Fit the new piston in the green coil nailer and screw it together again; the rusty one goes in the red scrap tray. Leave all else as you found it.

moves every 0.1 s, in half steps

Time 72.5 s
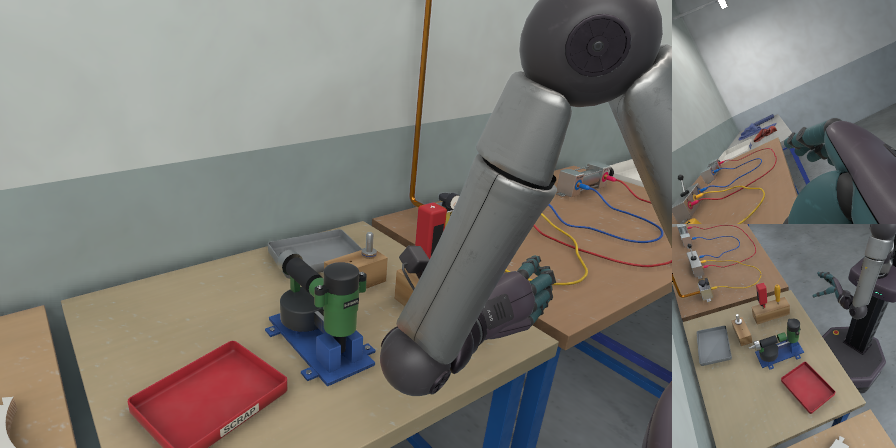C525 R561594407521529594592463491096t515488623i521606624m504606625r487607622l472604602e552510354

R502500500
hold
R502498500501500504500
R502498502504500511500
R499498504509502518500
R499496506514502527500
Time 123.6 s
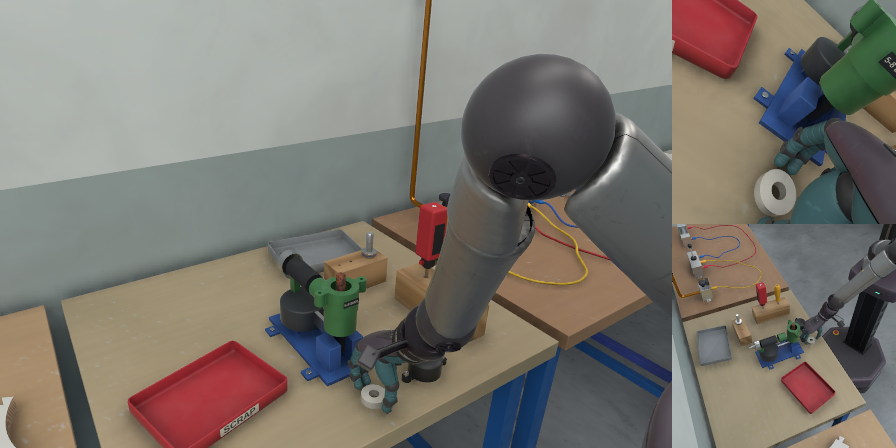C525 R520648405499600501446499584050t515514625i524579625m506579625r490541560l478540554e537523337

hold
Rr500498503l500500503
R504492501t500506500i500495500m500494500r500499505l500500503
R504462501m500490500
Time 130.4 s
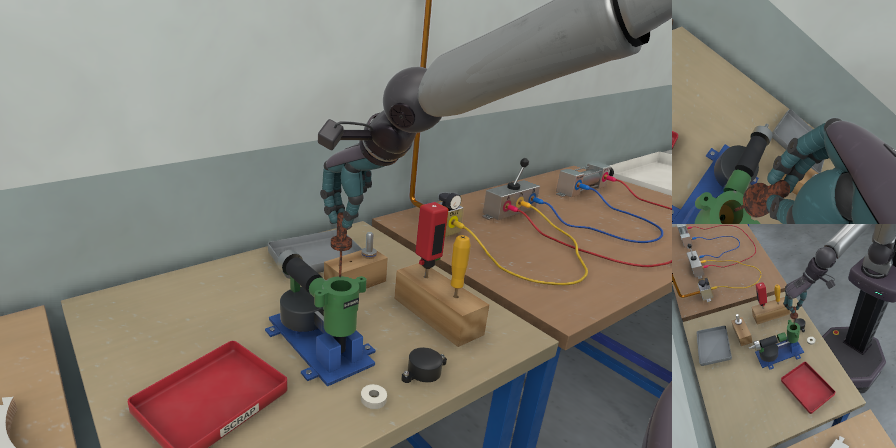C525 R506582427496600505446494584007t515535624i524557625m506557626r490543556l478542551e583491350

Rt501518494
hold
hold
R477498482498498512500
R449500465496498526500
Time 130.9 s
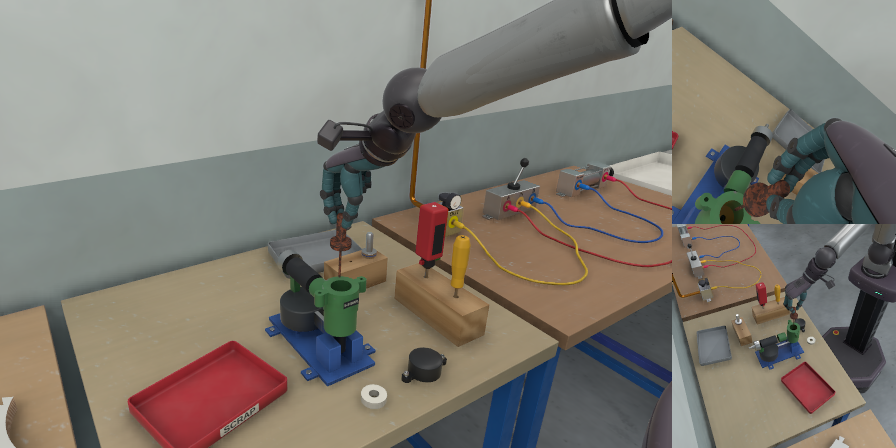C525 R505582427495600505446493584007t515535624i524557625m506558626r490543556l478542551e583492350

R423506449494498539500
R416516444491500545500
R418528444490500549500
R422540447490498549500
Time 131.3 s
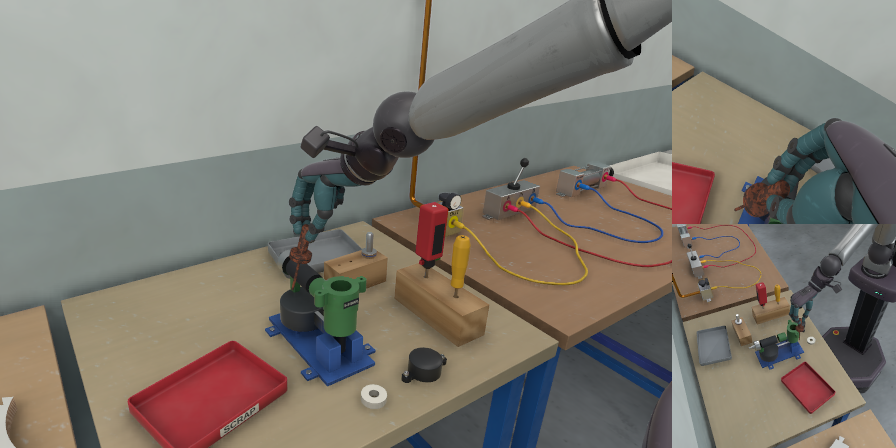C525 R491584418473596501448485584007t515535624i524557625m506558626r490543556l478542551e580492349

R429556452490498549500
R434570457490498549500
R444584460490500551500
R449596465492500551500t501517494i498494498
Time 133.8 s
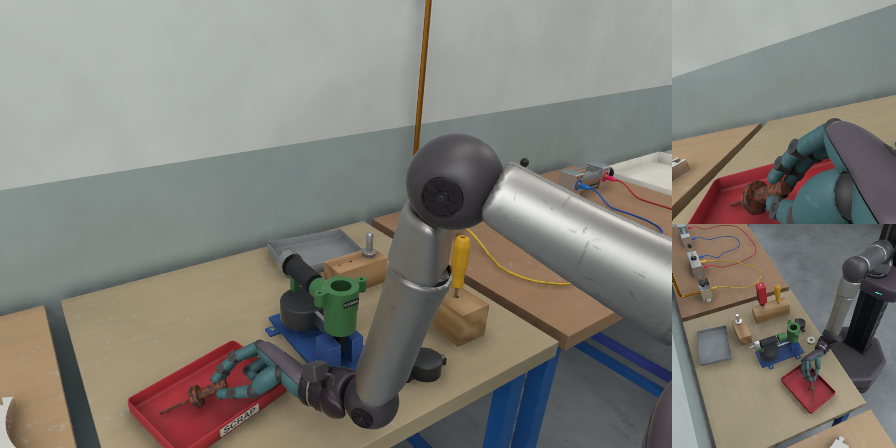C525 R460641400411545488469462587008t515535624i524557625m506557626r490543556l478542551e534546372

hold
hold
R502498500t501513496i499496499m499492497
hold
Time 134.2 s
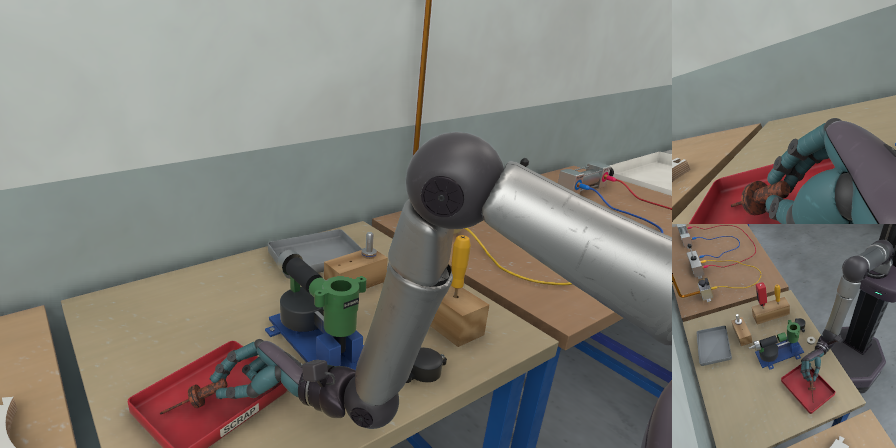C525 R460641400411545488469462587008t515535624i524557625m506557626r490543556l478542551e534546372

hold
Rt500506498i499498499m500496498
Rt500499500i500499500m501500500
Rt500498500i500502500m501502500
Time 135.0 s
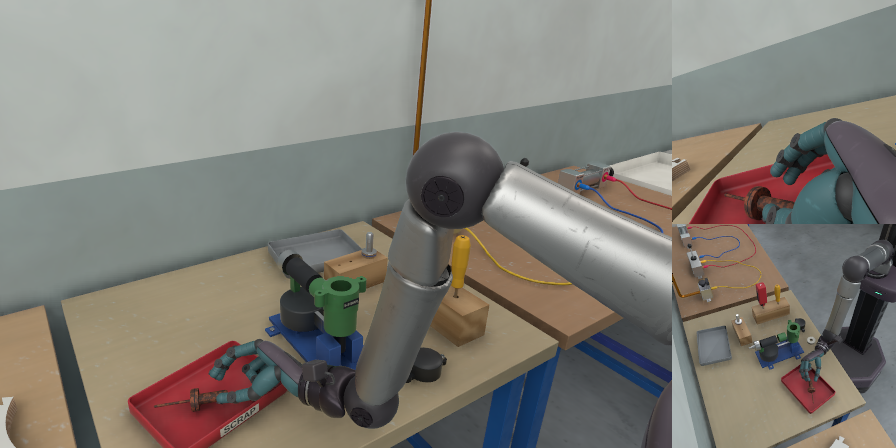C525 R460641400412545488469462587027t515526625i524567625m506568625r490541558l478541553e534546372

Rm500501500r500499504l501498506
R502478500501498496500t500498500i500503500m500502500
R502440502506494489500r500501504l500500503
R506402511509492483500i500502500l500500502
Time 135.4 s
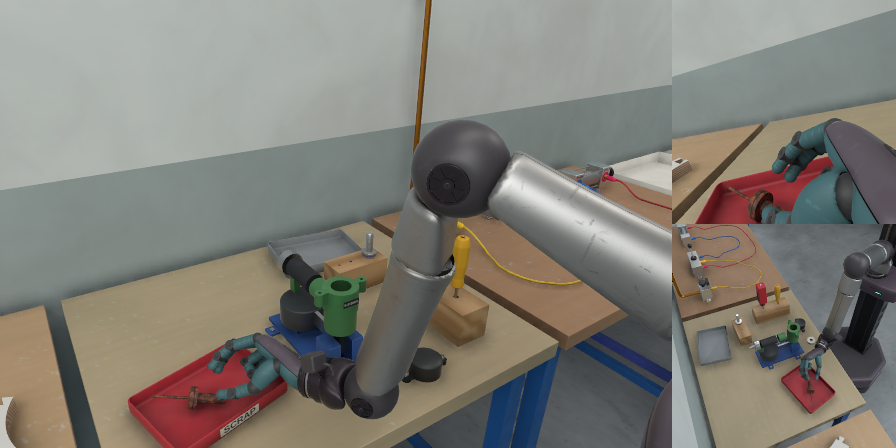C525 R460636400413548487466462586031t515524625i524570625m506570625r490541563l478540558e535543372

R514376525512488478500r500500502
R527372543512488474500r500500502
R538376563515486472500l501500501
R548384577515488472500r500499501
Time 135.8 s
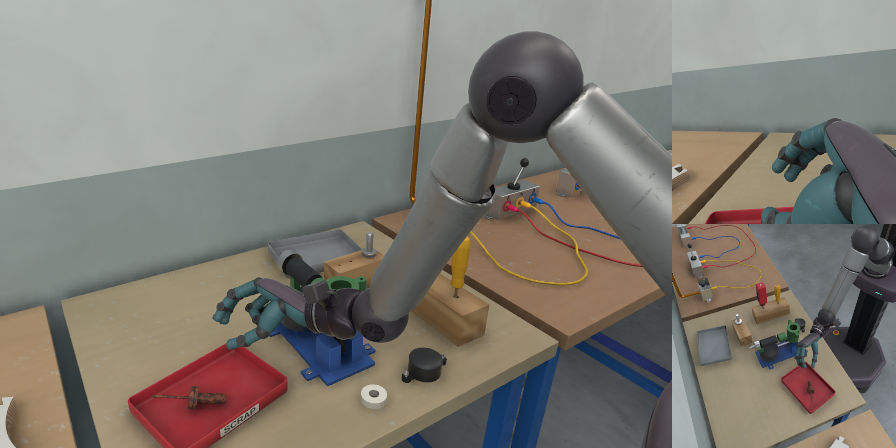C525 R464616407422561485455462580032t515524625i524570625m506570625r490541566l479539559e546522369

R553390584514486474500
R556398590514486474500e590426507
R561408597514486474500
R566424606515486472500
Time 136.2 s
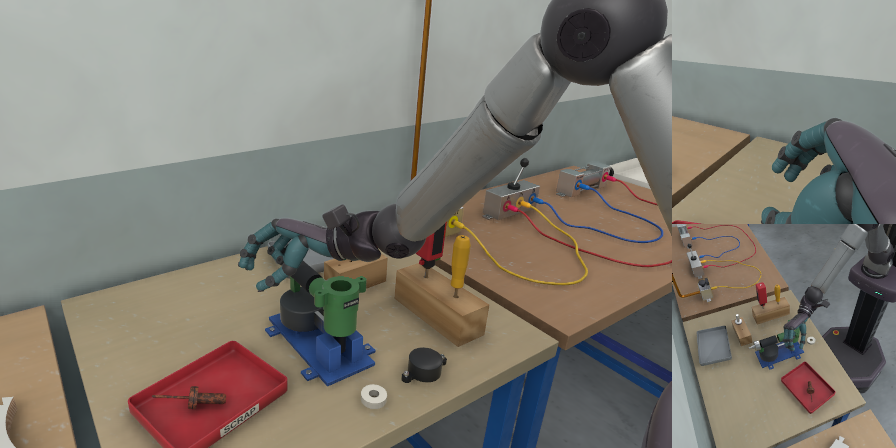C525 R474601422433573485443463573032t515524625i524570625m506570625r490540566l479539560e561508370

R569440612515488472500
R574456617515488470500
R576472618515488472500
R576484620515486472500e514514537
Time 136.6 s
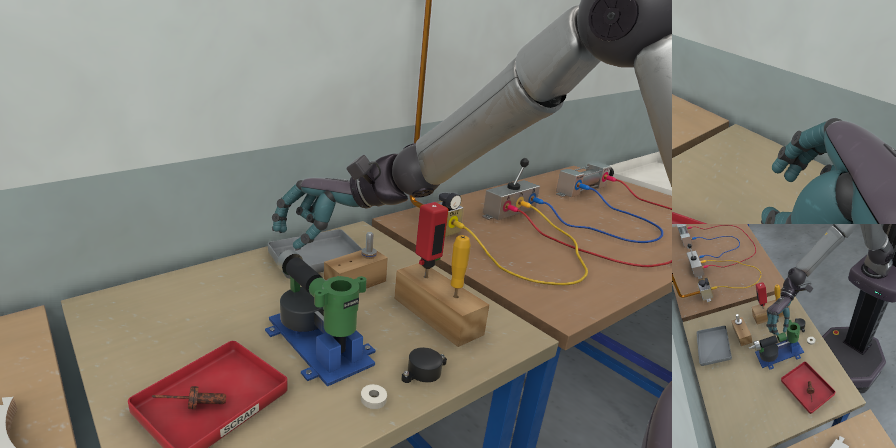C525 R486594441447584487433467566032t515524625i524570625m506570625r490540566l479539560e571505375

R576494620515486472500
R576500620515486472500
R576504618515486472500
R576510618515486472500
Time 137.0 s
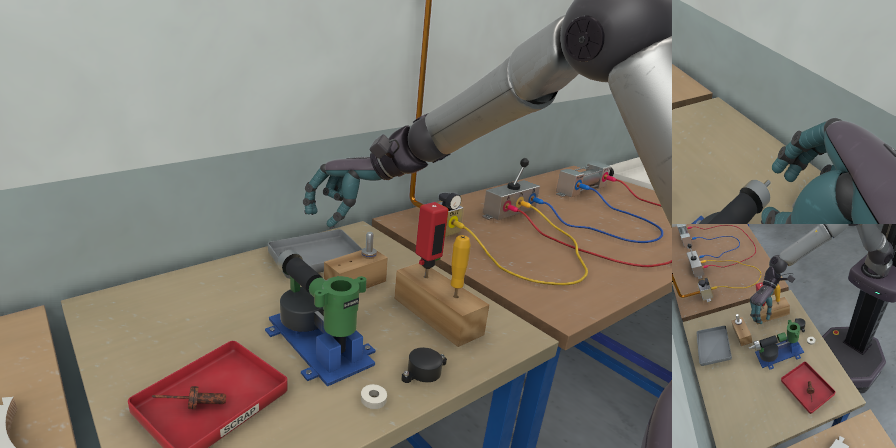C525 R499594461461592490423474558032t515524625i524570625m506570625r490540566l479539560e571510382

R574520615515486472500
R573534613515488472500
R569546611514488474500
R568558606514488474500
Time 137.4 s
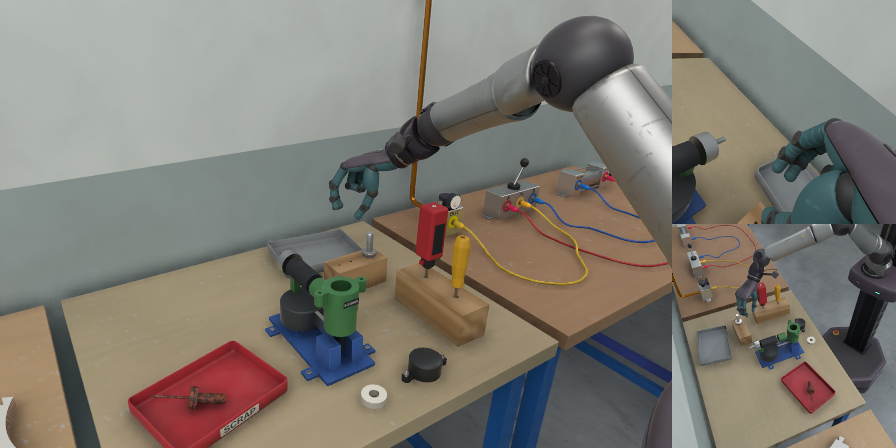C525 R511600480477597495415482550032t515524625i524570625m506570625r490540566l479539560e569519392

R565566602514486474500
R560570593512488476500
R552564579512490478500
R537548559509492483500
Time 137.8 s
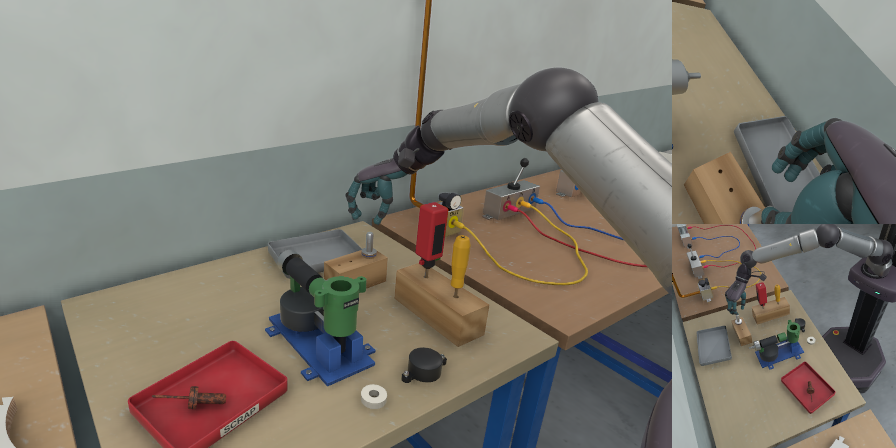C525 R521612496491600501410491544032t515524625i524570625m506570625r490540566l479539560e568534403

R523528532
hold
hold
hold
hold
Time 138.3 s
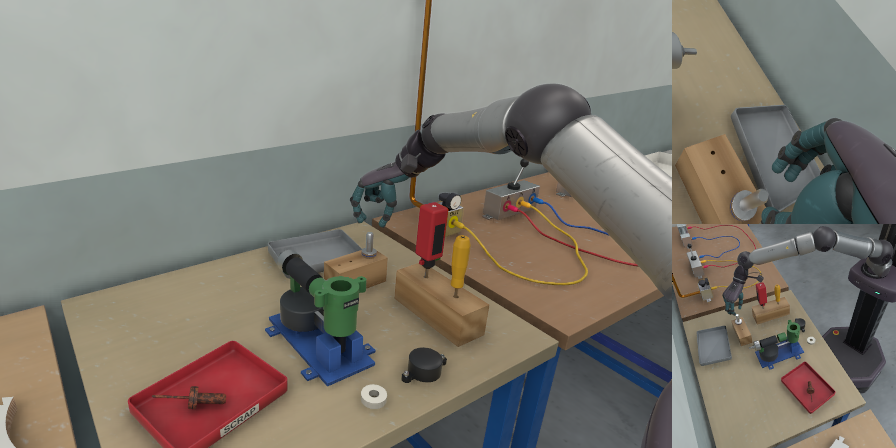C525 R523614499494600502409493542032t515524625i524570625m506570625r490540566l479539560e569539406

hold
hold
R499496496
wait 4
R500522498502500500500t501503500i500499500m500499500e503508507
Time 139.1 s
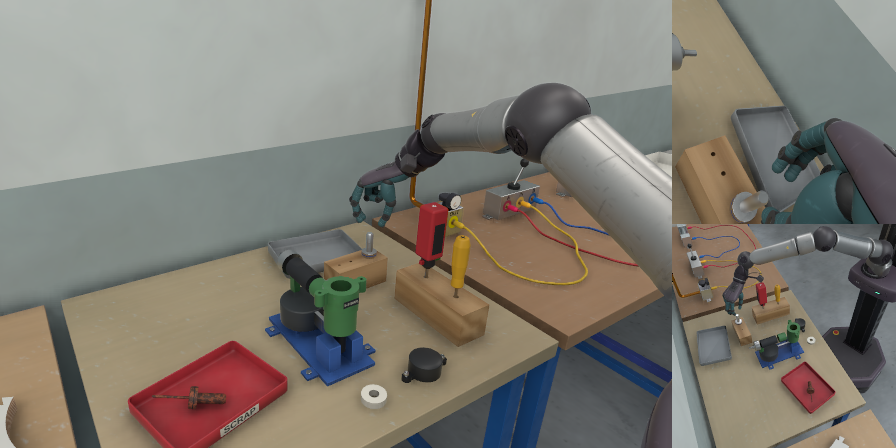C525 R523614498494600502409493542032t515524625i524570625m506570625r490540566l479539560e569539406

R498546498t501508498i500496499m500496499r500501499l500500499e502518511
R498568498t500503500i500499500m500499500r500501500l500499500
R500572498t500508498i500496499m500496499r500500499l500500499
R500564498t500499500i500501500m500499500r500500501l500500501
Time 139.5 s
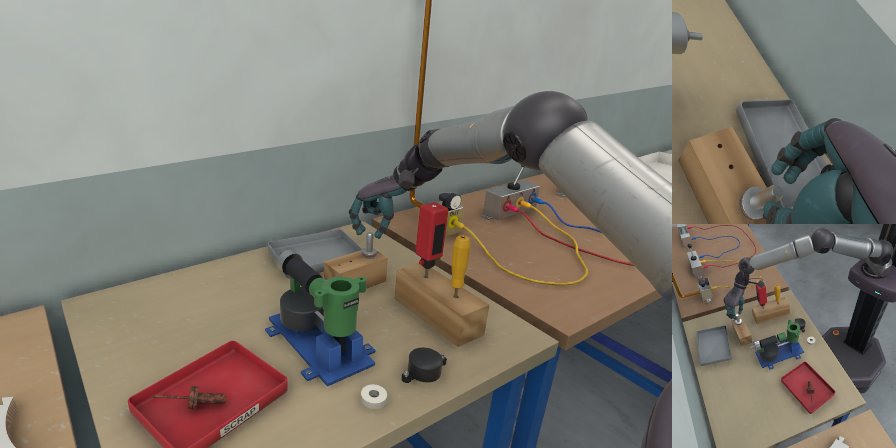C525 R522623498494600503409493542024t515529624i524568625m506568625r490540565l479539559e569542408

R500550498t501507499i499497500m500496499r500500499l500500499
R500530498t500498500i500501500m500500501r500500501l500500501
R500514498t500505499i500497500m500497499r500500499l500500499
Rt499495502i500500501m500501501r500500501l500500501
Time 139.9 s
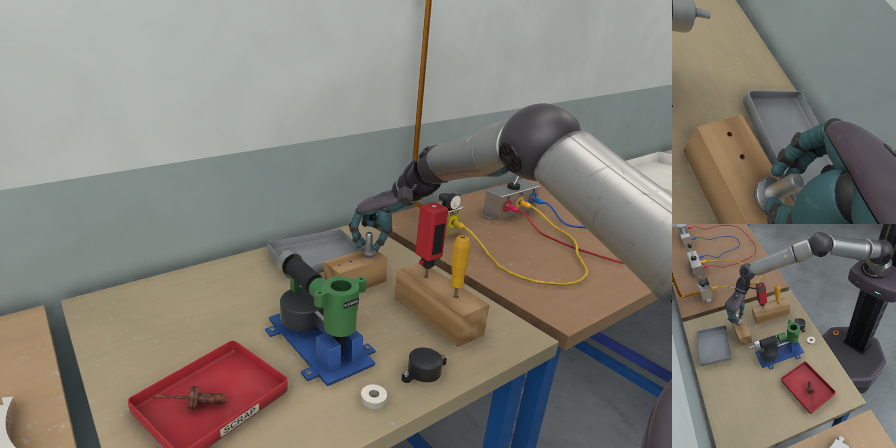C525 R522630499494600503410493542019t515532623i523567625m506566625r490540565l478539559e569546409

Rt500500501i500496500m500496500
Rt500501501i500491500
Rt500504500i500495500m500495500
Rt500504500i500496500m500495500
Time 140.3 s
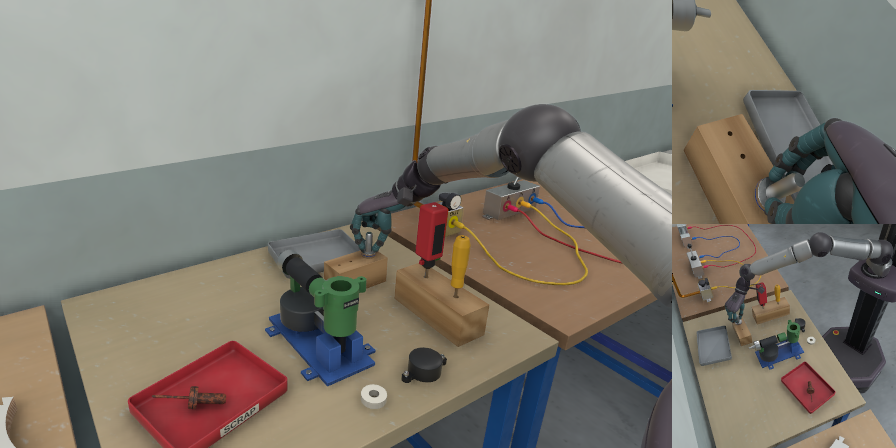C525 R522630499493600503410493542013t515533624i524560625m506562625r490540566l478539560e569546409

Rt500504500i500497500
Rt500503499i500498499m500500499l501500499
Rt501509497i499495498m500497498r500500498l501500498
Rt501515494i499493497m499494497r500500497l501500497
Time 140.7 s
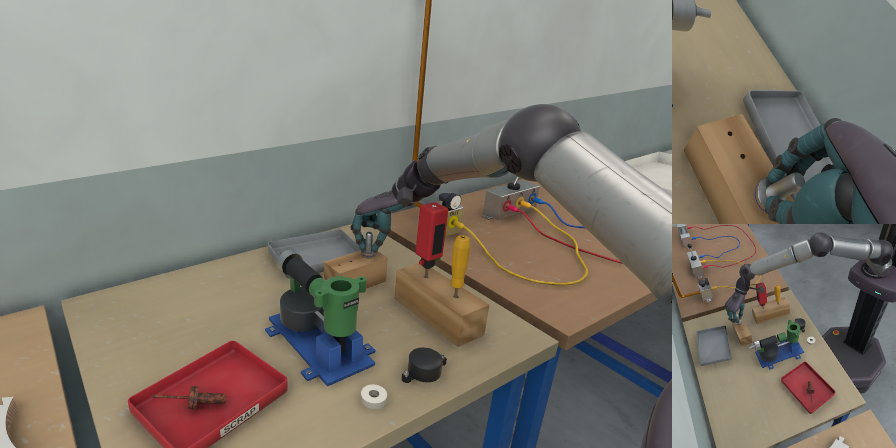C525 R522630499494600503410493542010t515534624i524559625m506560625r490540566l479539559e569546409

Rt501510496i499495498m500496498
Ri499494498m500496498r500500497l501500497
Rt501509497r500500497
Rl501500498
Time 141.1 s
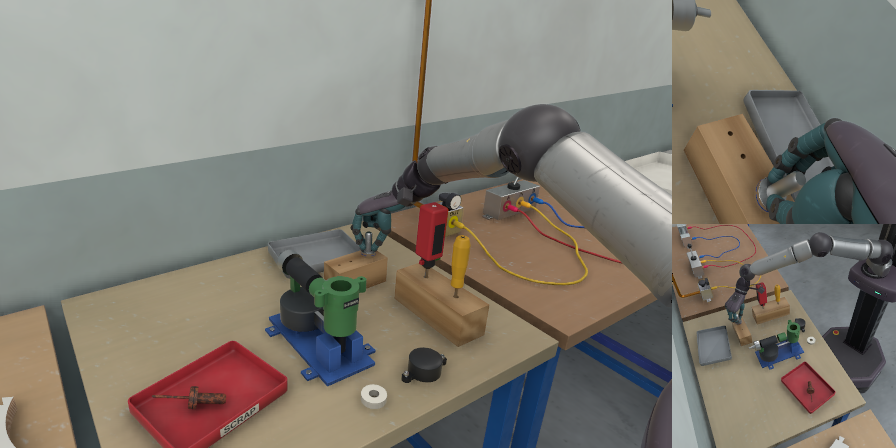C525 R522630499494600503410493542008t515535623i524558625m506559624r490540562l479539556e569546409

Ri499495499r500500497l500500498
hold
Rr500501497l500500498
R503482496
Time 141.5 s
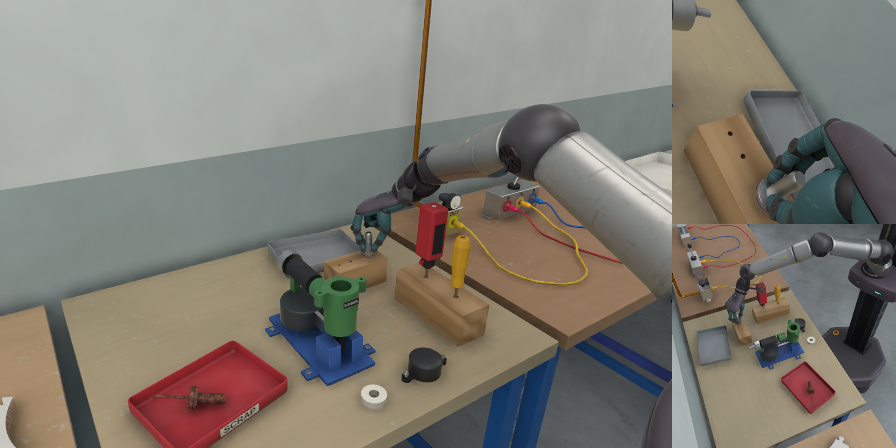C525 R522630499493600503410493542008t515535623i524558625m506559624r491540559l479539554e569546409

R503452496
R500422498i499494498r499501498l500501499
R500402498
R499396492500502500500t501511497m499495499l500501499
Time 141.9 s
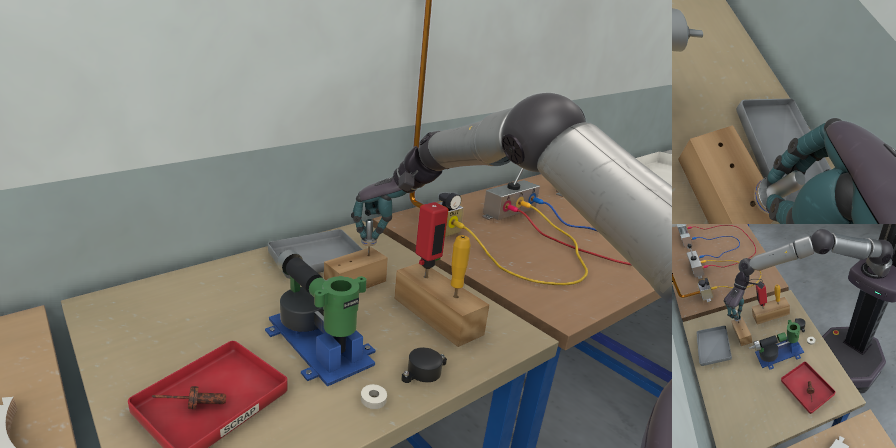C525 R522620499493600503409493542008t515535623i524558625m506559624r490541557l479540552e569541407

R497394481t502513496i498493497m499494498r500502499l500501499
R492396460500510500500t502515495i498492497e494422448
R486398435500520500500m500494497l500501499
R480404410500528500500
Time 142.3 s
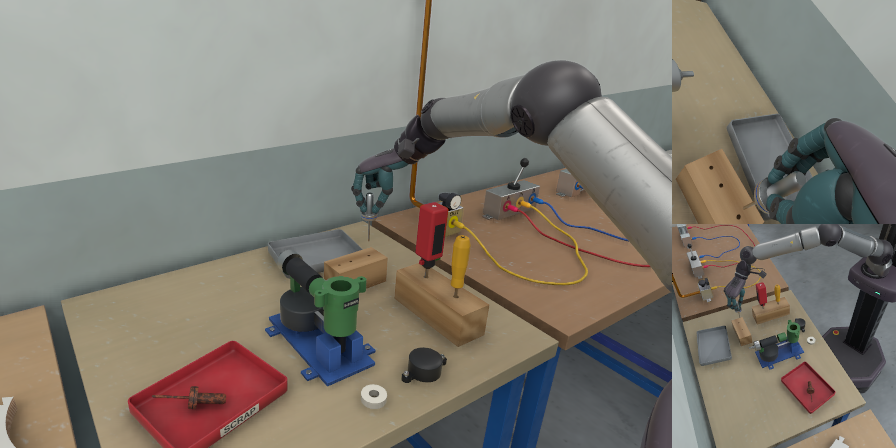C525 R521606495493600503411493545008t515536623i524558625m506559625r490543556l478541551e568529399

R477416391500530500500
R475432378500530498500
R474448370500534498500
R473462366500536500500
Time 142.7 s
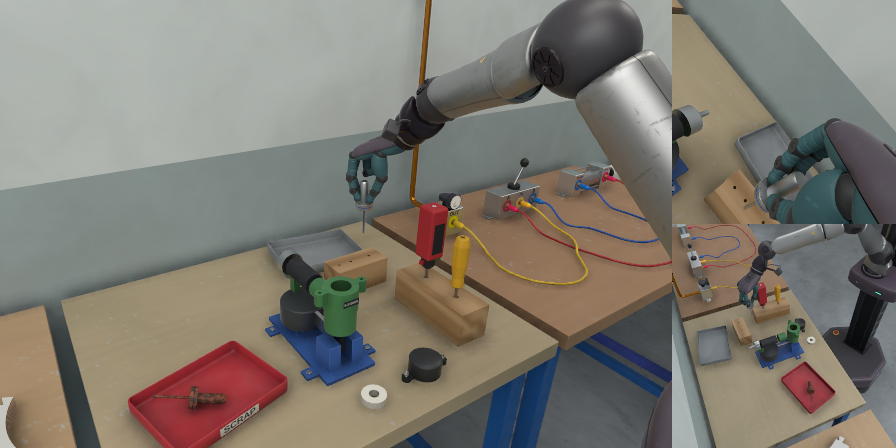C525 R517592476494600505421493561008t515536623i524558625m506558624r490543556l478542551e564512379

R471472364500536500500e492436365
R471478364500534500500
R471480364500532500500
R471480364500532500500
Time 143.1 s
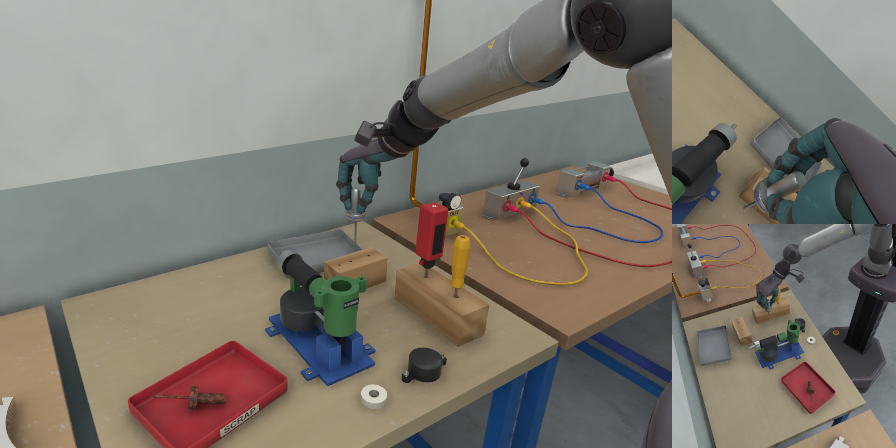C525 R512588453495600506435492576008t515536623i524558625m506558624r490543556l478542551e562502356

R469482363498532500500
R472488374498530500500
R477502393498526498500e458530370
R484520424500520498500e454540399
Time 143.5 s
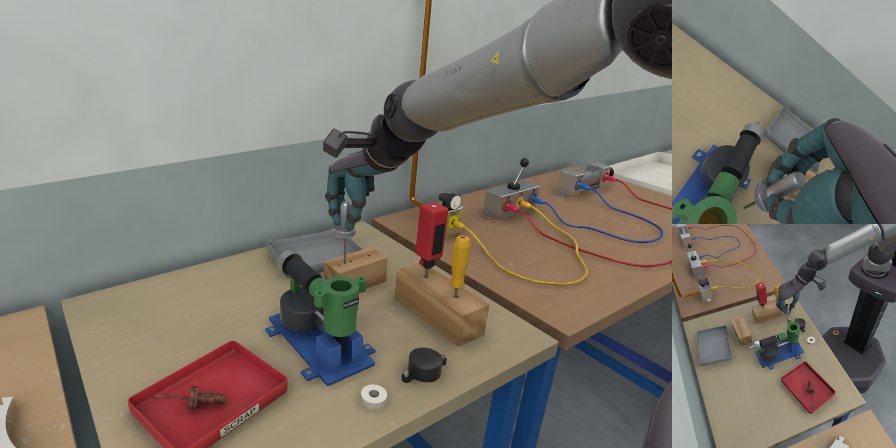C525 R507586433496600506449493586008t515536624i524558625m506558624r490543556l478542551e559502333

R491540456e453542438
R497544481e464532472
R503532496e477520492
Re490508498
